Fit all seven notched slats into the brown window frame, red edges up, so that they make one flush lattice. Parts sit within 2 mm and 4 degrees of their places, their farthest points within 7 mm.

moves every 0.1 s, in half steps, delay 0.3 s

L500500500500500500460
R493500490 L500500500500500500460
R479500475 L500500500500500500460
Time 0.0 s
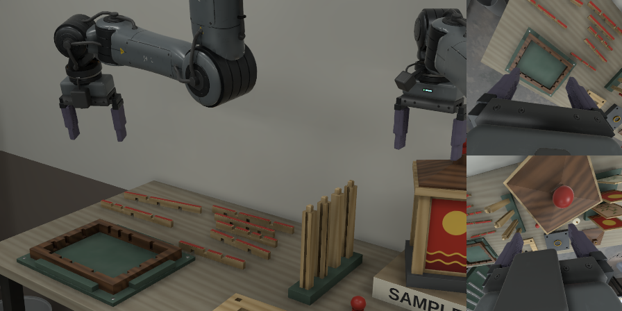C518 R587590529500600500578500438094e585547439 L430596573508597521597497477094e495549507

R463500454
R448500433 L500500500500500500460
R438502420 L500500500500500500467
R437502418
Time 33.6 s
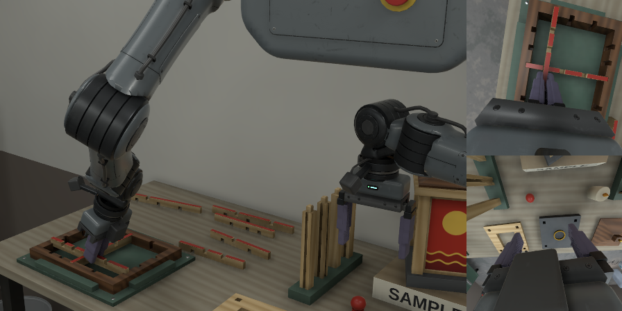C518 R559623499500600500586500449094e620580434 L427656557464590527560500580008e457557467

L500510498
L500512500
L500516500
L500518500
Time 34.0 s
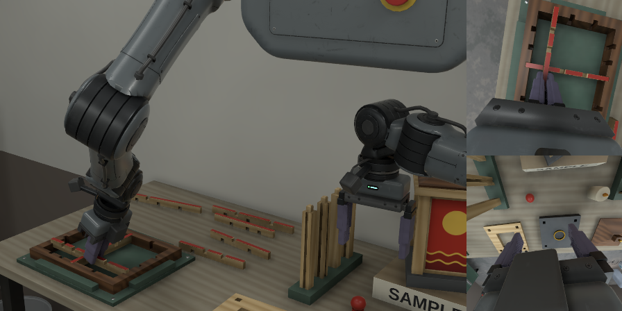C518 R559623499500600500586500449094e620580434 L427657556464589527560500580008e457557467

L500516500
hold
hold
L500508500
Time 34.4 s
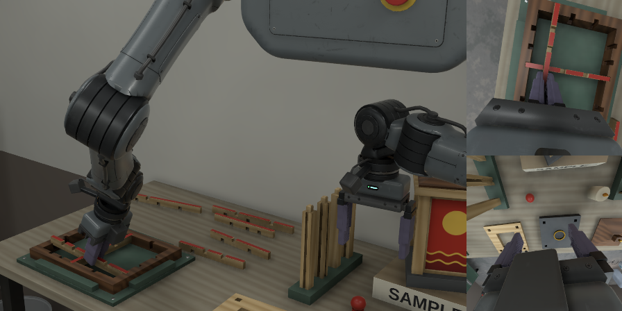C518 R559623499500600500586500449094e620580434 L427657556464589527560500580009e457557468

L500504500
L502502500
hold
L502504498
L501504496
L498504498
L498504500
L500504502
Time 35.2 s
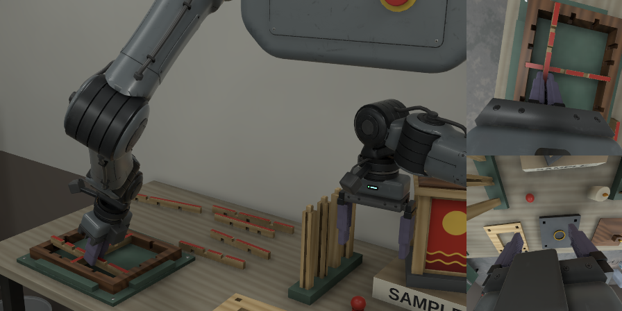C518 R559623499500600500586500449094e620580434 L427657557464590527560500580008e457557468

hold
L500506502
L500510500
L502512500
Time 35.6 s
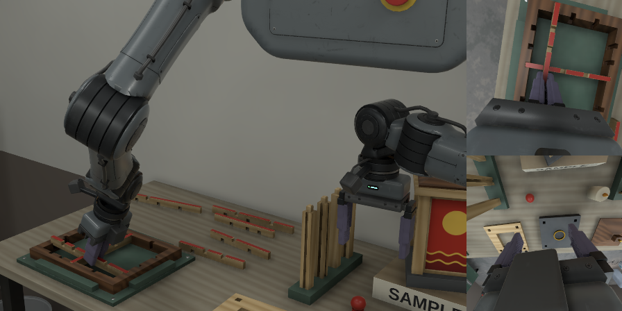C518 R559623499500600500586500449094e620580434 L427657557465590527560500580008e457557468

L502514500
L502516500
L500516500
hold
L502506498
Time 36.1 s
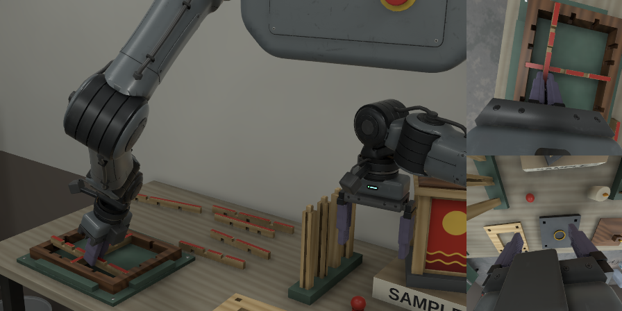C518 R559623499500600500586500449094e620580434 L427658557465590527560500580008e457557468

hold
hold
L502506498500500500511
hold
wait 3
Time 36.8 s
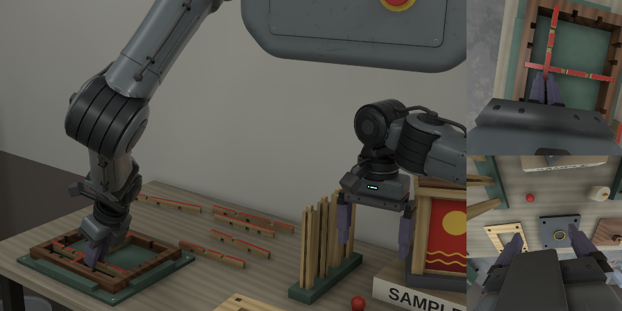C518 R559623499500600500586500449094e620580434 L427659557465590526560500580008e457558469

hold
L498490502
L500474500
L504454501e504488480
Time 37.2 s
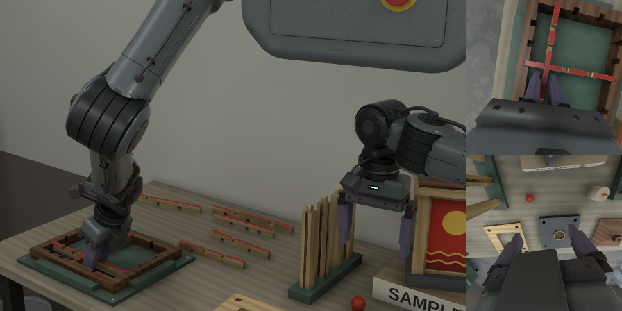C518 R559623499500600500586500449094e620580434 L427660556465590526560500580019e457558469

L513436505e507484473
L537438509e509488477
L568460517500498500500
L591482524
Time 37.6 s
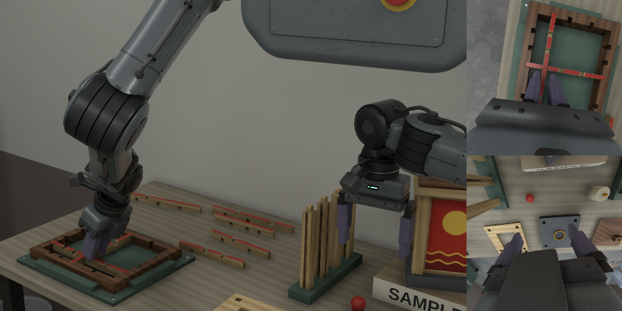C518 R559623499500600500586500449094e620580434 L428652557465590526560500580019e457556466

L599494527500498500500
L598500529500498500508
L597502527500498500500
L599502525
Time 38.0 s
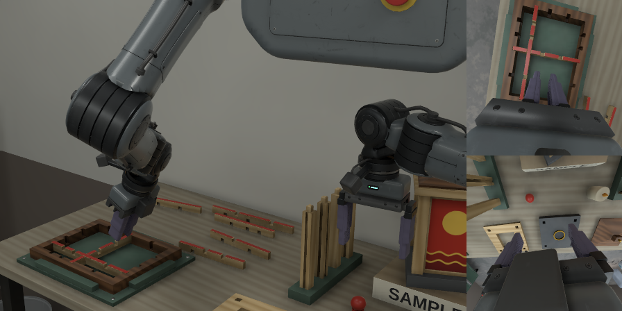C518 R559623499500600500586500449094e620580434 L444644561465590526559500581019e458555464

L599504525500498500500
L595506527
L593508524500498500500
L578508519
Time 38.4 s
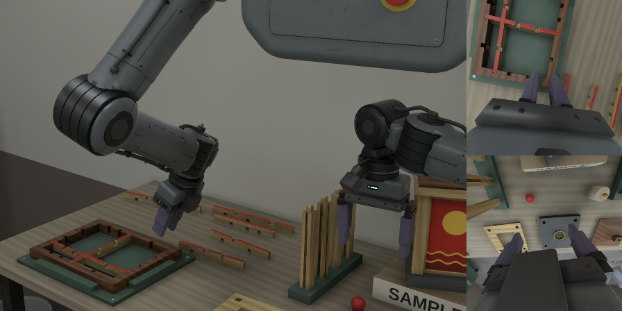C518 R559623499500600500586500449094e620580434 L466645567464590526558500581027e451558477

L555506513498498500500
L532504504
L514502501
hold
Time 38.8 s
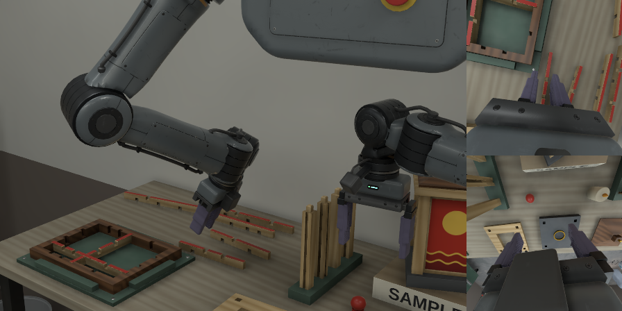C518 R559623499500600500586500449094e621580434 L484646572464590525557500582027e446563502

L500500500
hold
hold
L497508504503500505503
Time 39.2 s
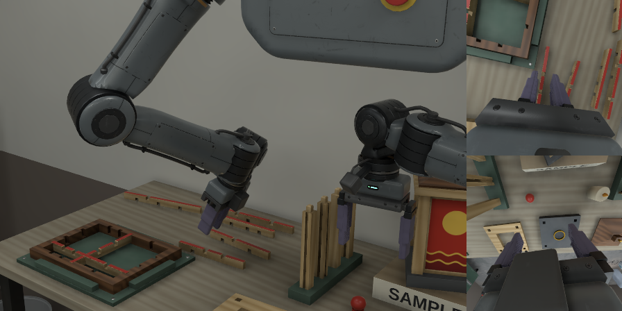C518 R559623499500600500586500449094e620580434 L487646572464590524557500582027e447564507

L493520507508500510500e496498554
L487530512513500517500e502498584
L483538513514500521500
L479540514513500519503
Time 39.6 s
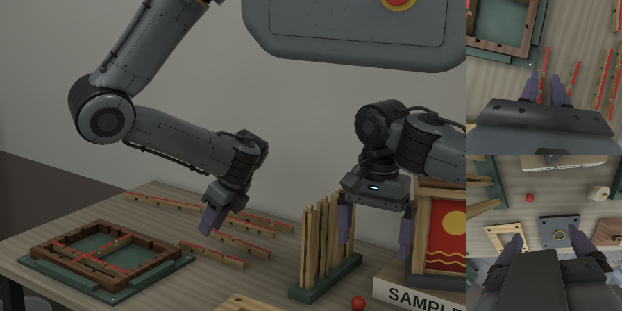C518 R559623499500600500586500449094e620580434 L486648573462589526557500582027e446564509

L486542509506500511500
L493536503501500504500
L498528500
L498514502
